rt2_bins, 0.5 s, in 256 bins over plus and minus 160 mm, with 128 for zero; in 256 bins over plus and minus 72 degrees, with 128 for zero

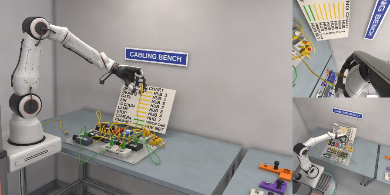R 564 -341 339, -22 -82 -53, 97 -26 0, 0, tips 27 51 154, 26 81 157, 9 64 88, -14 62 79, -32 60 71. Base. Camera -796 -1127 671, 85 48 -22, 50 -87 6

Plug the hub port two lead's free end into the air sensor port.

0 128 128 128 128 128 128 255 128 128 128 128 128 128 128 128 128 128 128 128 128 128 128 128 128 128
